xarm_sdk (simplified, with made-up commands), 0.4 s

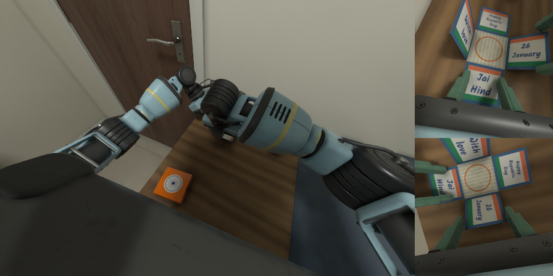R 525 84 53, 33 -4 -94, -12 -99 0, 77. L 619 149 17, -6 -64 -76, -99 11 -1, 50. Base. Camera 206 27 448, 57 22 -80, 36 -93 0
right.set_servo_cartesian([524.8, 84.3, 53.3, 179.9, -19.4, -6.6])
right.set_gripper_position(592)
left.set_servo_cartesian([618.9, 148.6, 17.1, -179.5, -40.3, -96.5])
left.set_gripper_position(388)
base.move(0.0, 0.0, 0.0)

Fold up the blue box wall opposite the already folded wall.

right.set_servo_cartesian([540.0, 83.0, 65.7, 180.1, -12.1, -6.5])
right.set_gripper_position(546)
left.set_servo_cartesian([618.9, 148.6, 15.1, -179.4, -40.1, -96.5])
left.set_gripper_position(387)
base.move(-0.1, 0.2, 0.0)
